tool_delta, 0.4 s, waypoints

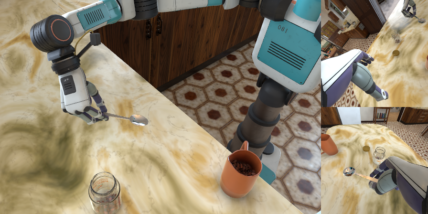R -116 524 458, 46 87 18, 2 20 -98, 7, tips 15 37 122, 23 61 122, 6 56 123, -8 29 64, -17 31 57. L 265 373 127, 0 100 0, 98 0 19, 93, tips 15 10 122, 21 -103 119, 4 -105 123, -13 -106 119, -28 -102 98. Camera 658, 5 73 68, 100 -6 0

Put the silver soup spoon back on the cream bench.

R465497579503509477493t502515494i499490497m501498499r500500498l501500501 L500500500
